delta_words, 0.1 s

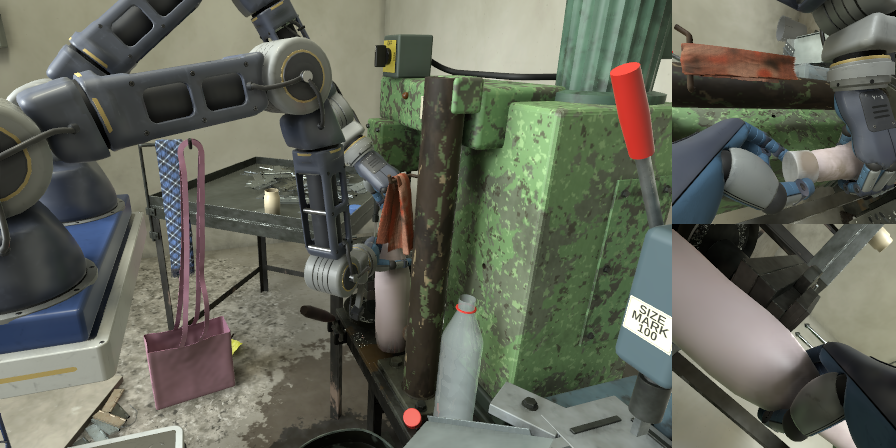R 140 391 836, 94 17 29, -29 0 96, 22, tips 12 21 103, 17 63 104, 3 50 104, -10 54 102. L 111 284 829, 43 87 24, -51 1 86, 16, tips 16 -20 104, 12 -59 105, 5 -37 53, -9 -36 47. Camera 1066, 0 35 94, 100 -1 0

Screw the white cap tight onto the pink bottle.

R down 2 tipaway 0 close 15t503521493i500487498m501493498r500500500 L left 2 down 1 tipaway 3 cw 11 tipright 5 close 15t497471489i506530488m500500500r500499500
